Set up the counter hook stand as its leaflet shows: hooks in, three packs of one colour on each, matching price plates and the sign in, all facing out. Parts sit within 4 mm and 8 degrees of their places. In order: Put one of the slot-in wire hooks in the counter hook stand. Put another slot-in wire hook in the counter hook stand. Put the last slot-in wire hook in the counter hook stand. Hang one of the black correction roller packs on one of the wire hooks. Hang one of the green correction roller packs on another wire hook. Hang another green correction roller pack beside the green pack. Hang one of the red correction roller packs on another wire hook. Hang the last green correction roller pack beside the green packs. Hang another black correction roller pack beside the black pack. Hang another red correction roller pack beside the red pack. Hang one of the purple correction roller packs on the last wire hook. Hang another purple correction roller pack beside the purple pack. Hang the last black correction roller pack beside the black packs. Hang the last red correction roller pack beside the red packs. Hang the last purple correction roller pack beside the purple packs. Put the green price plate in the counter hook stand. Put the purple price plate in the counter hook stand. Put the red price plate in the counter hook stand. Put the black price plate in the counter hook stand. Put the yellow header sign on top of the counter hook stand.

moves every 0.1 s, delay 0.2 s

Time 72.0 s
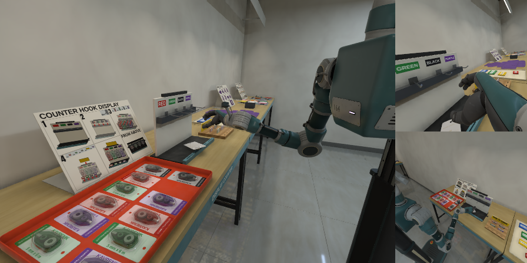C517 R512562496423557528497452588054t515514625i523582625m506583625r490541566l479539560e630571462

R499506480520480469500t500509500i500488500m500488500e506463545
R499506481520479470500t500509500i500490500m500489500e501460544
R499506481520479470500t500504499i500498500m500497499e496459541
R498505482520478470500t500500499i500499500m500498500
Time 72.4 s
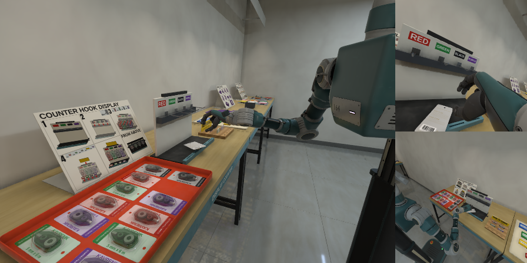C517 R513566489445577531451440563027t515526625i523567625m506568626r490541566l479539560e632557480

R498506483519477470500t500501500i500499500m500499500
R498506485518476470500t501509499i500494499m500494499r500500499l500500499
R498506486518476471500t500500501i500498500m500498500r500499500l501500500
R498506488518475471500t500501500i500499500m500499500
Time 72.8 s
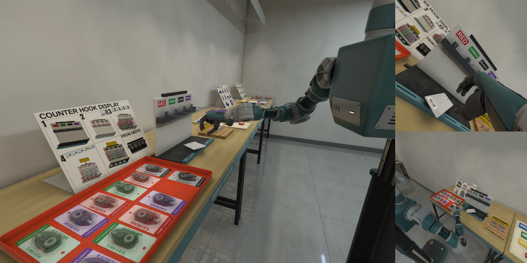C517 R513570483467585541414455525021t515529624i523565625m506565625r490541566l479539559e626541493

R498507489517475471500t499497501
R498506490517474472500
R499507490517474472500
R500507490517475471500
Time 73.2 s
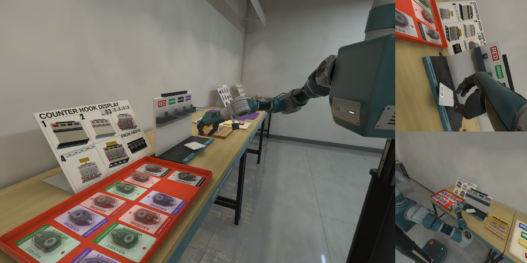C517 R513572479484582555402491484020t515529625i523564625m506564625r490540566l479539560e617533498

R500507491518475471500
R499507491519475472500
R500508492519475472500
R501508492520475472500
